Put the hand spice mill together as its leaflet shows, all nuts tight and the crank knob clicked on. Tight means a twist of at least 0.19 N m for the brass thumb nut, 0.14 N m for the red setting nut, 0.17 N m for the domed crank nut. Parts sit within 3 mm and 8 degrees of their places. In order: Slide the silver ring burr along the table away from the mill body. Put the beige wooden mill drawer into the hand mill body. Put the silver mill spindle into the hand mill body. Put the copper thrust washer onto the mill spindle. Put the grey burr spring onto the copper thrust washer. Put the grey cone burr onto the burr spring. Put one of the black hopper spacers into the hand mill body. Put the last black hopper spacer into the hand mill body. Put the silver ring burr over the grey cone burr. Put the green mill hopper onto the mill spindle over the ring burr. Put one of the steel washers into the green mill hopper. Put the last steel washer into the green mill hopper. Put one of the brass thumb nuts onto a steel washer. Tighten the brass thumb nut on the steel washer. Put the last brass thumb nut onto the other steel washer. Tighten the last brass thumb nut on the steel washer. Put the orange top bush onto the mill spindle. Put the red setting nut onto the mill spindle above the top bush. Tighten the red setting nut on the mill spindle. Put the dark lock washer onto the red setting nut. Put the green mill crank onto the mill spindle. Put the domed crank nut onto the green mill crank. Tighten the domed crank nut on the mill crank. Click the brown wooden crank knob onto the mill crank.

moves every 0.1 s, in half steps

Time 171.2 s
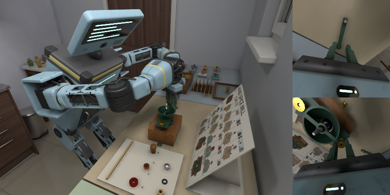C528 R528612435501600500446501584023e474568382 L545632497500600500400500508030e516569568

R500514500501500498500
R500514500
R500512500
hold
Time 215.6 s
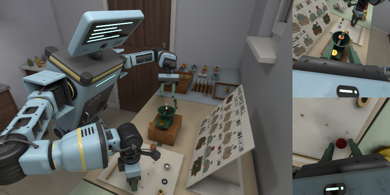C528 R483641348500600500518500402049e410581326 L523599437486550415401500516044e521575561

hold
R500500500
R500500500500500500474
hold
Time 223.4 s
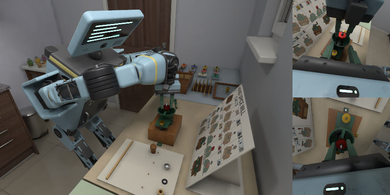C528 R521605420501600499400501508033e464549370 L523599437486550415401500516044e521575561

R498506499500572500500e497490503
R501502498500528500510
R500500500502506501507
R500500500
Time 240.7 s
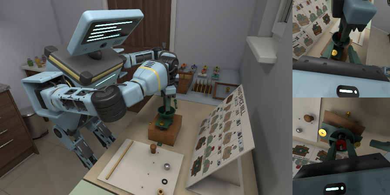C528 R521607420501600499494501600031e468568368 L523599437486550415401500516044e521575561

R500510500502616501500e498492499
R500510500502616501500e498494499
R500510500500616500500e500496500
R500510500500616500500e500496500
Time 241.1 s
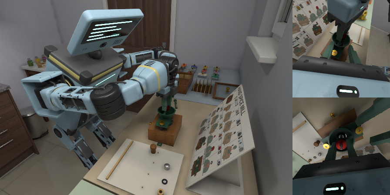C528 R521607420501600499571500571031e467565368 L523599437486550415401500516044e521575561

R500510500500616500500
R501510498502616501500
R500510500502618501500e500498497
R500510500500616500500e495494496
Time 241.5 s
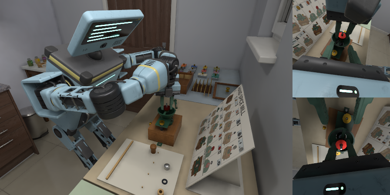C528 R521607420500600500600500494031e467564368 L523599437486550415401500516044e521575561

R500510500500616500500e495494496
R500510500500618500500e497496497
R501510498502616501500e497496497
R501510498502616501500e499490502
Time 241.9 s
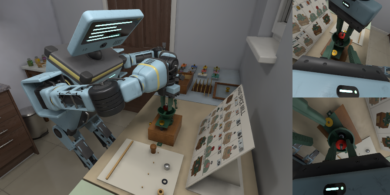C528 R521607420501600500562499422031e466562368 L523599437486550415401500516044e521575561

R500510500500616500500
R500510500500618500500
R500510500500618500500
R501510498500616500500e497488500
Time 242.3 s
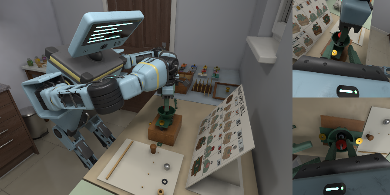C528 R521607420501600500482500402031e466560368 L523599437486550415401500516044e521576561

R500510500500616500500e497488500
R500510500500616500500e497490500
R501510498500618500500e496486502
R501510498502618501500e494484501
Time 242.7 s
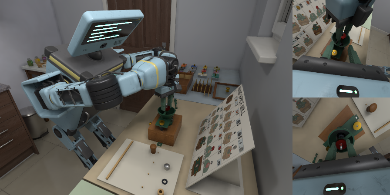C528 R521607420501600499415500448031e465556368 L523599437486550415401500516044e521575561

R501510498500616500500
R500510500500616500500
R500510500500608500500
R501506498500570500500
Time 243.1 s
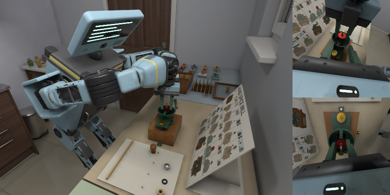C528 R521607420501600500404501527031e465554369 L523599437486550415401500516044e521575561

R501502498500528500510
hold
R500500500
hold
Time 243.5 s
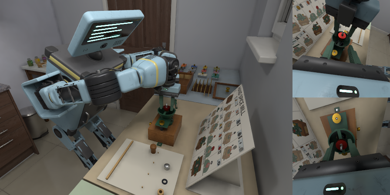C528 R521607420501600500408501539041e464553369 L523599437486550415401500516044e521575561

hold
hold
R500500500500452500500e500500500
R500498500500406500500
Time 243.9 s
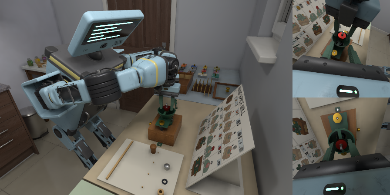C528 R521607420501600500404501527041e464553369 L523599437486550415401500516044e521575561

R500498500500388500500
R500500500499386502500e504516498
R500502500499384502500
R500500500500386500500
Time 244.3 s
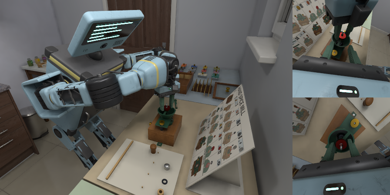C528 R521607420500600499416500446041e465557369 L523599437486550415401500516044e521575561

R500500500500386500500e503514497
R500500500500386500500
R500500500500384500500e503508500
R500502500499386502500
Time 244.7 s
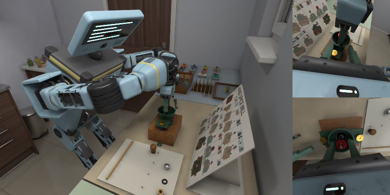C528 R521607420501600500485500401041e466560368 L523599437486550415401500516044e521575561

R500500500499386502500
R500500500500386500500e504512501
R500500500500384500500
R500500500500384500500
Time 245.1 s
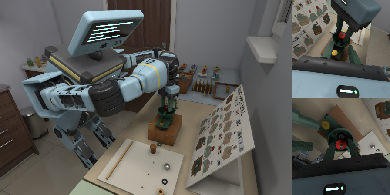C528 R521606420501600500563499423041e466562368 L523599437486550415401500516044e521575561

R500500500500384500500e503510500
R500500500500386500500
R500500500500386500500e503506500
R500502500500386500500
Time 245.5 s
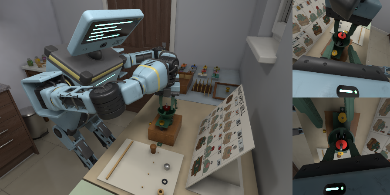C528 R521607420500600500600500496041e467565368 L523599437486550415401500516044e521575561

R500500500498384499500e503502503
R500500500498386499500
R500500500500384500500
R500500500500386500500
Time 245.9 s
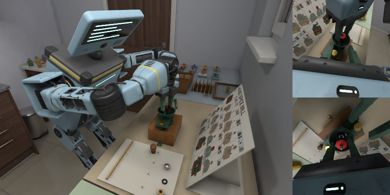C528 R521607420501600500569500573041e467566368 L523599437486550415401500516044e521575561

R500500500500386500500e503504503
R500500500500386500500
R500500500500384500500
R500500500500392500482e502502501
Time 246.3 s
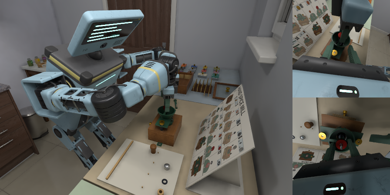C528 R521607420501600500491500600041e468568368 L523599437486550415401500516044e521575561

R500500500500434500500
R500500500500476500500
R500500500500496500500
hold
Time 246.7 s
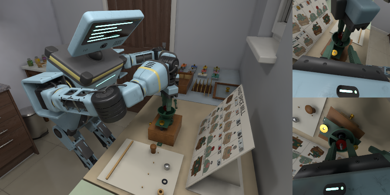C528 R521607420500600500462500592031e468568368 L523599437486550415401500516044e521575561

R500506500
R500510500500508500500
R500510500500550500500
R500510500500594500500
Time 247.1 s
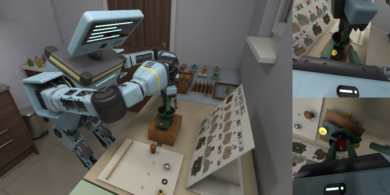C528 R521607420501600500485500599031e468568368 L523599437486550415401500516044e521575561

R500510500500616500500e500496500
R500510500500620500500e498494499
R500510500502622501500e500494500
R500510500502624501500e500496500
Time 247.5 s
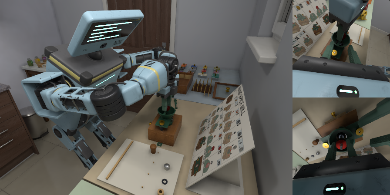C528 R521607420501600500567500575031e467566368 L523599437486550415401500516044e521575561

R500510500502622501500e500496500
R500510500500620500500
R500510500500620500500
R500510500500622500500e500498497
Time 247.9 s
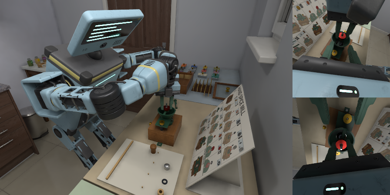C528 R521607420501600499600499496031e467565368 L523599437486550415401500516044e521575561

R501510498502622501500e500496497
R501510498502622501500e497496497
R500510500500622500500e497494497
R500510500500622500500e497490500
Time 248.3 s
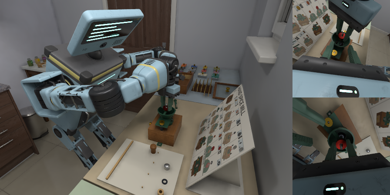C528 R521607420501600499561499420031e467563368 L523598437486550415401500516044e521575561

R500510500500622500500e497494497
R501510498500622500500e497496497
R501512498500622500500e499490502 L503496500498500499500
R501512498502622501500e497490500
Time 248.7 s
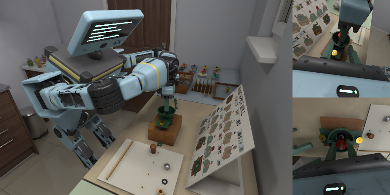C528 R521607420501600500476500403031e466560368 L523599437486550415401500516044e521575561

R500512500500622500500 L500500500
R500512500500622500500
R500512500500620500500e497490500 L501502498
R500510500500614500500e496490499
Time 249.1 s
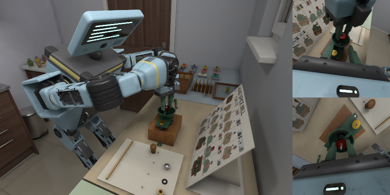C528 R521607420501600500410500456031e465558368 L523599437486550415401500516044e521575561

R500506500500574500500e499492502
R500502500
hold
R500500500
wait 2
R500500500500500500510
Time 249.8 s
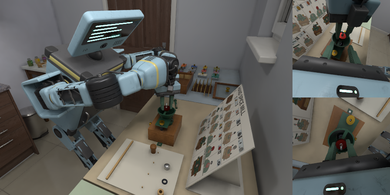C528 R521607420500600499403500476031e465556368 L523599437486550415401500516044e521575561

hold
hold
hold
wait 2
R500488500 L499508486
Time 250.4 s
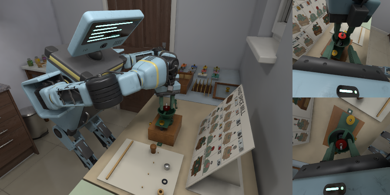C528 R521607420501600499403500476041e465556368 L523599437486550415401500516044e521575561

R500478500500500500481 L494518469
R501482498 L489530450
L488538436
R500500500 L489536440
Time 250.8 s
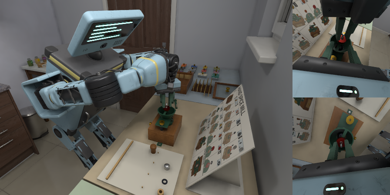C528 R521603420501600499403500476022e465555369 L522604427486550415401500516044e525576552

L492528452
L494518467e510498462
L496514476e507496472
hold
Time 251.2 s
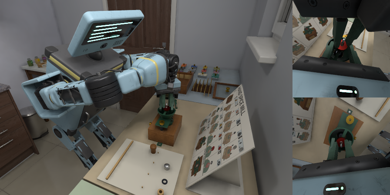C528 R521603420501600499403500476022e465555369 L520609419486550415401500516044e528577544

L500502497
hold
R500500500500500500478 L500502500500500500476
hold
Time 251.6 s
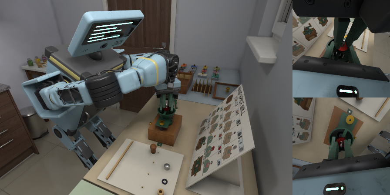C528 R521603420501600499403500476011e465555369 L520609419486550414401500516034e528577543

hold
hold
hold
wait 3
R500500500500452500500
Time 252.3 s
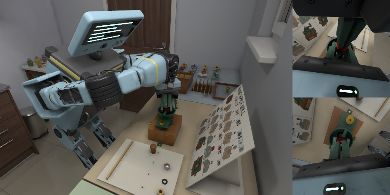C528 R521603420501600499404500473007e465555369 L520609419486550414401500516033e528577543

R500500500500402500500e503512497
R500500500500382500500
R500500500500380500500e504514498
R500502500499380502500 L500504500
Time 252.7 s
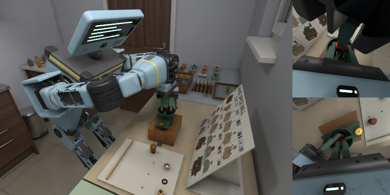C528 R521603420501600500457500410008e466558368 L520609419487550414401500516033e528576543

R500500500499378502500e503508503 L500506500500504500500
R500500500500382500500 L500506500502514501500
R502500501500388500500 L499506502502526501500
R501500498500390500500e503508500 L497508500502534501500
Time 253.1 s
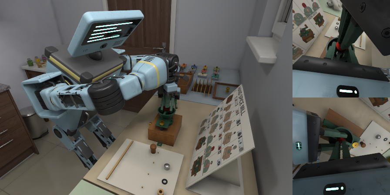C528 R521603420501600499539499408008e466561368 L520609419476550417404500528033e528581542

R500500500500392500500 L497508500500536500500
R500500500500392500500 L497508500501536498500
R500500500499392502500 L497508500501536498500
R502500501499392502500e502508501 L497506500501536498500
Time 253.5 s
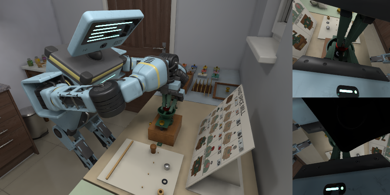C528 R521603420501600499593499463008e467563368 L519609419455550426415500552033e529588537

R502500501500392500500 L497506500500536500500
R500500500500390500500 L497506500500536500500e504508454
R500500500500398500500 L497504500501534498500
R500500500500436500500 L498502499501522498500
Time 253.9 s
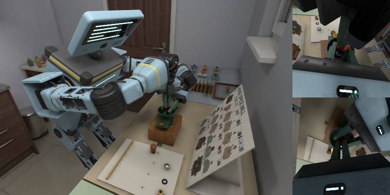C528 R521603420501600499593499535007e467565368 L519610419438550439430500571030e529590527

L500498500
hold
R500500500500498500500
hold
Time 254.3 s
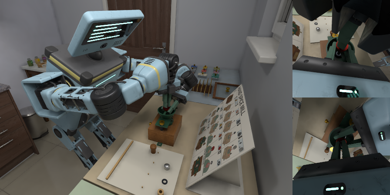C528 R521603420501600500592499540007e467565368 L519609419438550440431500572030e530590526

hold
R500502500500500500513 L500498500500500500513
Re500494500
hold
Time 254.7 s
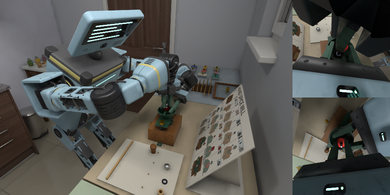C528 R521604420501600499592500540020e467565368 L519609419438550440430500572043e530590526

hold
hold
hold
R500482500 L510492510
R499464494500504500512 L524482522
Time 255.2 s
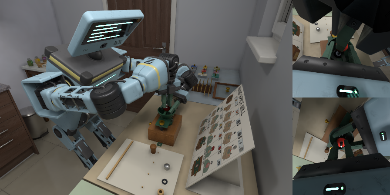C528 R521602420501600500592500540020e467564368 L520609420438550440431500572043e530590526

R498450480500518500500e488468493 L544466541
R494452457500538500500e475450480 L556460558501498498486
R492468427500562500500e463460460 L553476571509492492500
R488490403502582501500e457484445 L541506580519482482500
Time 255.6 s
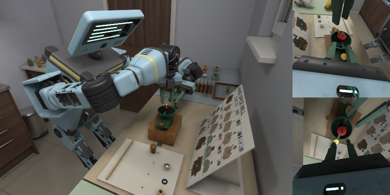C528 R520593411501600499599499513032e462556364 L530603432441553440429500570029e529586534

R487498392502592501500 L532528590530474476500e484460590
R485500388499596502500 L529544604538468472500e476456596
R485498388500596500500 L527548612542466470500e471460590
R484502387500598500500 L526552617545464472500e469470580
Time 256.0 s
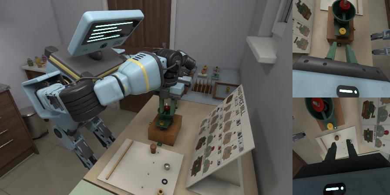C528 R517593387500600500584500446032e452556351 L537611453467578446415500552029e525578553

R485500388500596500500 L526548614547464477500e471470561
R488502385499598502500 L526548617550464479500
R488502387499596502500 L525546618552464483500
R486512391500594500500 L522546619551464488500
